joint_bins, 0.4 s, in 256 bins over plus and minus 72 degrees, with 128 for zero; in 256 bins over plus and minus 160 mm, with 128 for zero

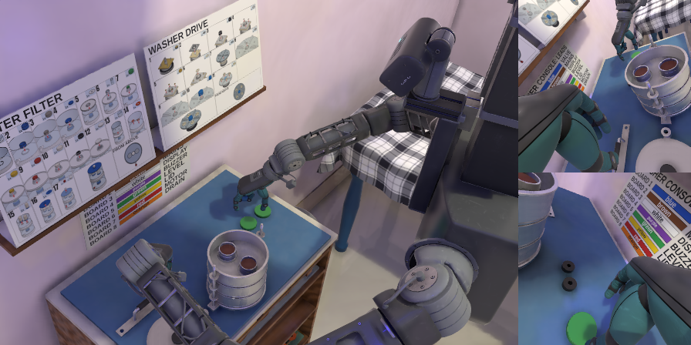R joints 43 53 -70 95 48 -38 22, 553 -230 90, -1 0 -100, 89 45 0, 42, tips 15 8 125, 15 86 125, 6 43 74, -10 40 66. L joints 52 41 -48 79 88 -73 -50, 602 211 246, 0 0 -100, -29 96 0, 27, tips 15 -26 124, 21 -68 125, 4 -68 125, -13 -68 122. Torso joints 456. Base. Camera 156 933 1390, 23 -69 -68, -93 -37 7

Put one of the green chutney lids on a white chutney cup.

126 125 127 123 126 132 127 113 128 128 128 128 128 128 128 128 128 128 128 128 128 128 128 128 128 128 128 70 128 128 128 128 128 128 128 128 128 128 128 128 128 128 128 128
